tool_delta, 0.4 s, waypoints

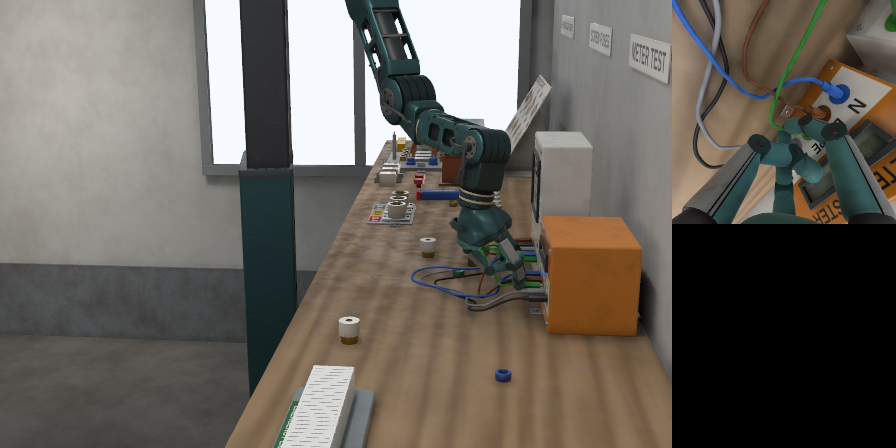R 300 494 1462, 49 87 -6, 86 -50 -12, 16, tips 0 30 105, 9 5 149, -8 5 149. Base. Camera 1398, 0 25 97, 100 2 0

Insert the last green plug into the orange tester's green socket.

R500522514500500500503t500500501i481489486m519489486 B500500499
